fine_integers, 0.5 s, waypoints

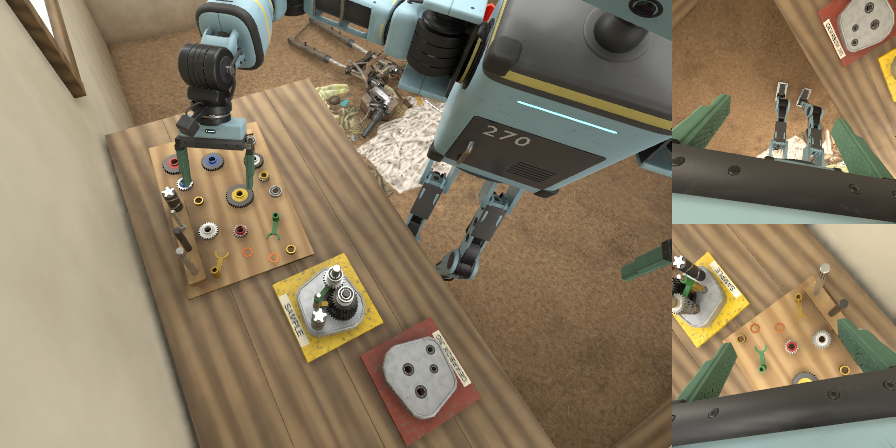R 399 -562 1019, 47 17 -87, 35 -94 1, 110. L 394 177 1181, 0 0 -100, 0 -100 0, 110. Base. Camera 724 -252 1624, -47 -9 -88, -34 93 9
39852,-56197,101855,-29110,-5246,-7795,11000,39422,17724,118118,-31412,-38,14,11000,0,0,0

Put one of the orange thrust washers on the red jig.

40650,-54849,94355,-30930,295,-5629,11000,39449,17735,118109,-31409,-39,17,11000,-8,12,-1
